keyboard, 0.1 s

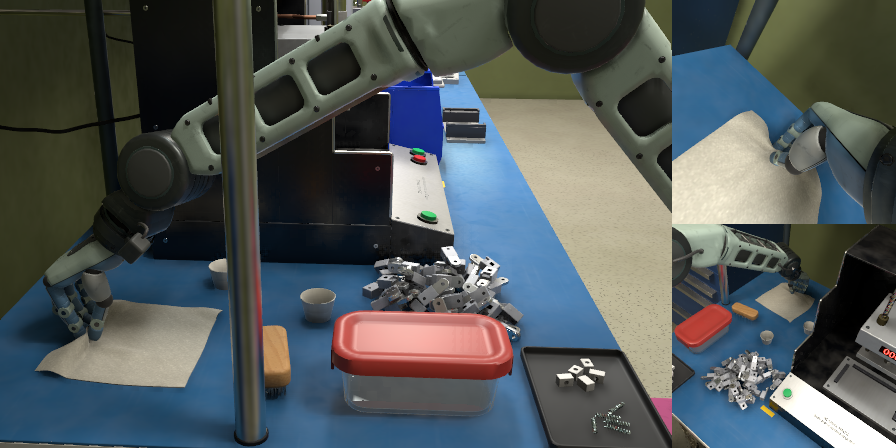R -281 418 738, -2 100 0, -100 -2 5, 0, tips 12 27 104, 16 38 104, 4 37 104, -11 38 102, -24 40 92. Camera 434, 0 37 93, 100 0 0

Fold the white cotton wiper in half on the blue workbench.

> d5 r8 s1 j2
